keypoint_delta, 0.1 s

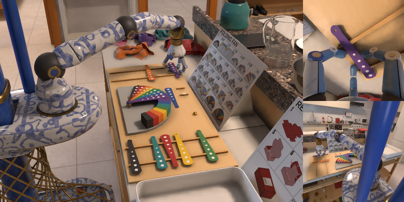R 114 758 1527, 1 100 0, -62 1 79, 41, tips 0 -28 133, 25 14 133, -25 14 133. Base. Camera 1573, -1 52 85, 100 2 0

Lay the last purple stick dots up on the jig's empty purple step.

R500500500494500508506500492t500505500i495497500m504498500 B500500500
